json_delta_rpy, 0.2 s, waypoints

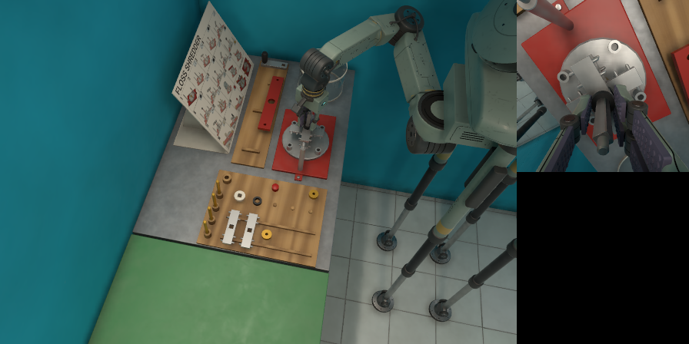R 568 -63 912, 0 0 -100, 87 -50 0, 26. Base. Camera 534 832 2009, 11 -52 -84, -98 -21 0

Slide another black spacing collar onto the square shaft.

{"arm": {"position": {"x": 0.0, "y": -0.1, "z": -4.1}, "grip": 0.13}, "base": {"forward": 0.1, "left": -0.1, "turn_left": 0.0}}
